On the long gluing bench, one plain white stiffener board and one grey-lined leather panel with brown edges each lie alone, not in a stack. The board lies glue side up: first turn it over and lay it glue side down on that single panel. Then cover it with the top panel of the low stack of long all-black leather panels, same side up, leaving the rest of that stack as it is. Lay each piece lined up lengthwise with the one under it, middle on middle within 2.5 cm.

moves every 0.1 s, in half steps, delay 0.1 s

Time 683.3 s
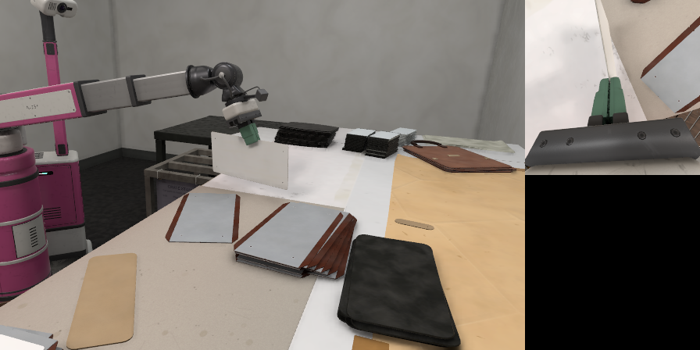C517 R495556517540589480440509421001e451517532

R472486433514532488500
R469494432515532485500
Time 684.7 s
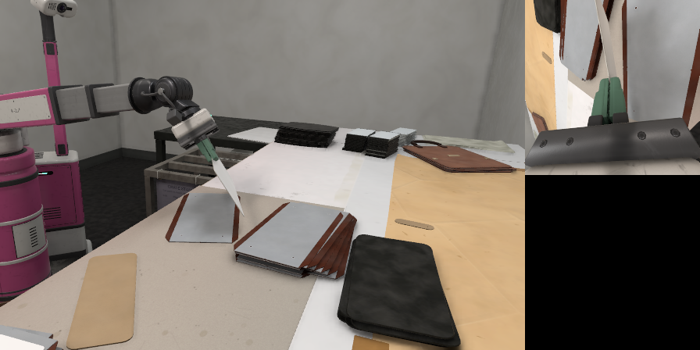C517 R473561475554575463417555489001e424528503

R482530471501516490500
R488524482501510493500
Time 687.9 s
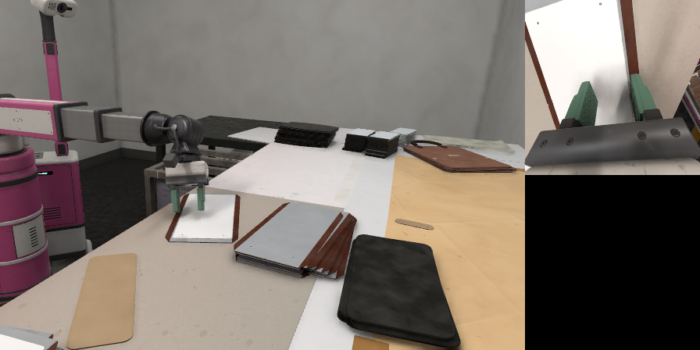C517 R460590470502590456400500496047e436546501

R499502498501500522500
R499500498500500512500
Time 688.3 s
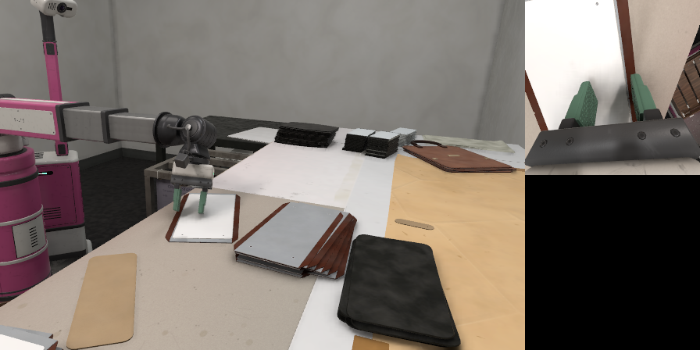C517 R460590470493590456401490496047e440547501

R499496498
R501488497
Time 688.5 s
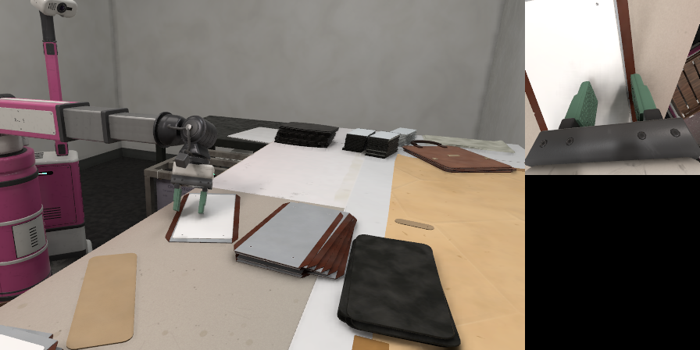C517 R460590470493590456401490496047e440546501

R509474491500498500500
R518462483500494500500
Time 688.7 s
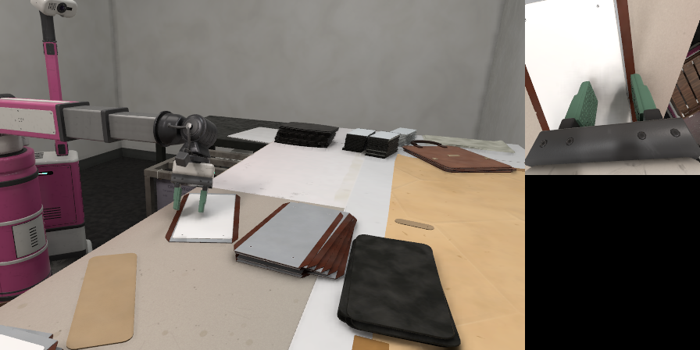C517 R461588469493590456401490495047e441545500

R530452472502488499500
R540446461501484497500
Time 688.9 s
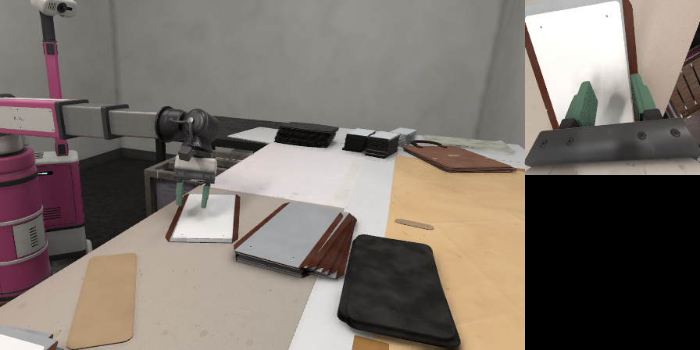C517 R464583467495590456401490492047e443540498

R552448453501480497500
R559452446500478496503
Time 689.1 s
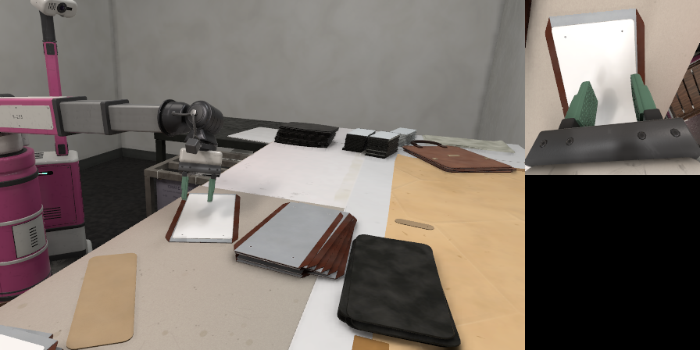C517 R469578462499590456402491485047e446536494

R567464440500476496500
R572474437500474496500
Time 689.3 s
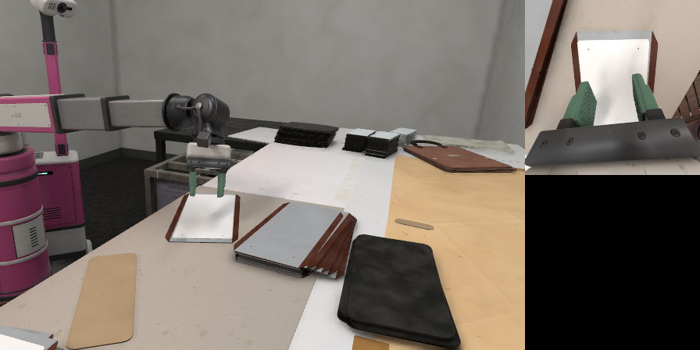C517 R476574456504590456403493476050e451532488

R578484431502470495500
R581492427502468495506
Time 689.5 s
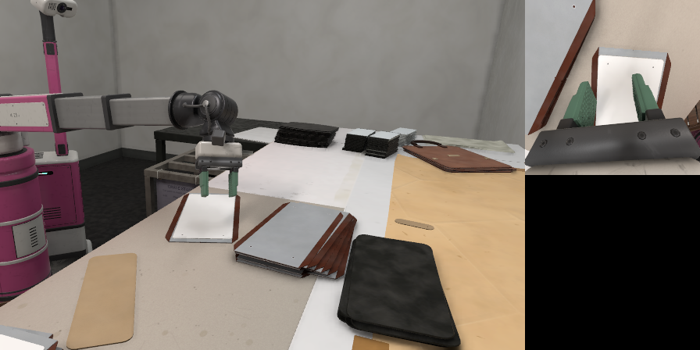C517 R484573449510590458406494466050e457531481

R584498425502466495500
R585502427502466495503
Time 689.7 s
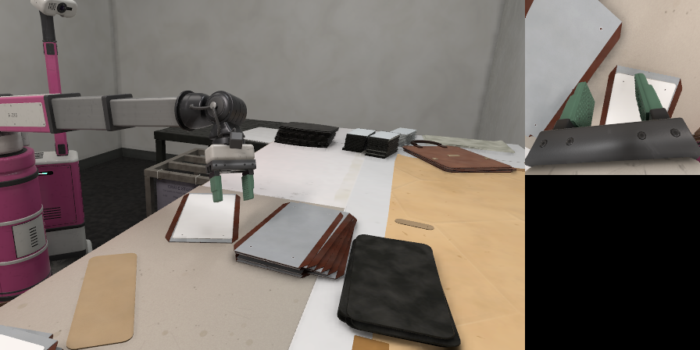C517 R493573442516590460411496455056e463530473

R584500425502468495500
R583500426502468495503
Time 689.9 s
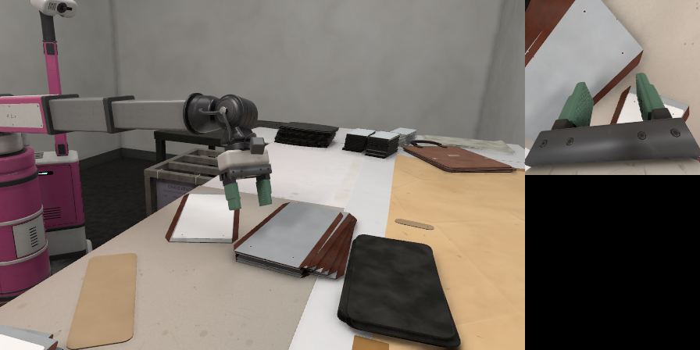C517 R502573434522590463416498445059e469531464

R585500427501466493500
R585500427501466493503
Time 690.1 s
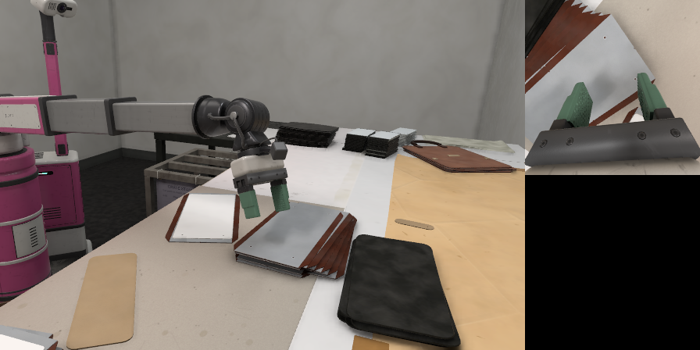C517 R511574427529590466424500435062e475531456

R584500428502466495500
R584500428502468495503
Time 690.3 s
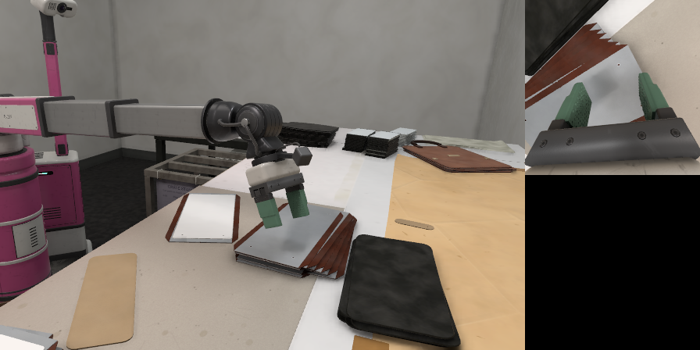C517 R520574420534589470432502427065e481531447

R584500428502468495500
R584500428502466495504
